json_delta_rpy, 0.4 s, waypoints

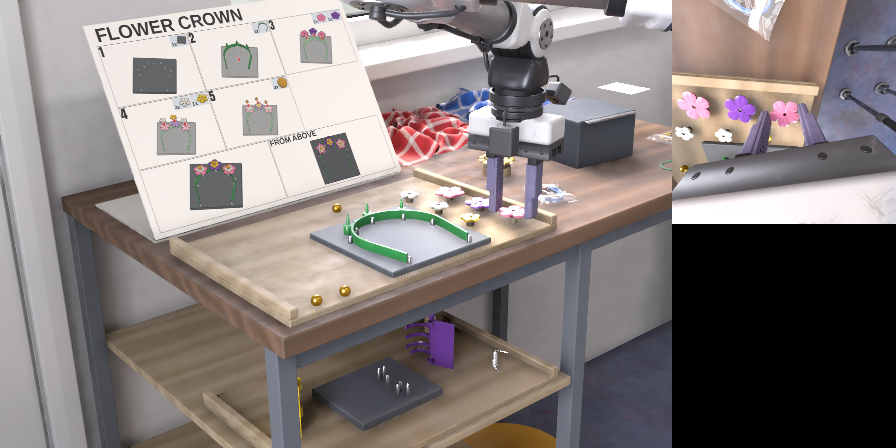R 606 -145 33, 0 1 -100, -100 -10 0, 39. Camera 6 875 469, 62 -70 -36, -76 -65 -4

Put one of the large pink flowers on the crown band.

{"arm": {"position": {"x": 29.7, "y": 35.9, "z": 45.4}, "rotation": {"roll": 0.0, "pitch": -0.2, "yaw": -5.4}, "grip": 0.31}}
